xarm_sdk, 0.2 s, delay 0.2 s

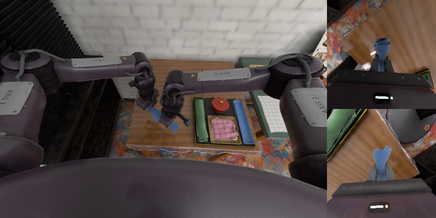R 391 -13 827, 2 2 -100, -81 59 -1, 21. L 468 95 827, -2 -2 -100, 81 -59 -1, 14. Base. Head 3 60. Camera 123 4 1433, 49 3 -87, 5 -100 0
right.set_servo_cartesian([391.1, -13.3, 826.6, -179.6, 1.8, -126.0])
right.set_gripper_position(165)
left.set_servo_cartesian([468.2, 94.7, 826.9, -179.7, 1.4, 54.0])
left.set_gripper_position(108)
base.move(0.0, 0.0, 0.0)
head.move(2.9, 60.1)

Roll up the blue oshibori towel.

right.set_servo_cartesian([392.4, -20.6, 834.5, -179.6, 2.5, -138.4])
right.set_gripper_position(140)
left.set_servo_cartesian([490.8, 69.0, 834.7, -179.8, 1.9, 41.8])
left.set_gripper_position(93)
base.move(0.1, 0.0, 0.0)
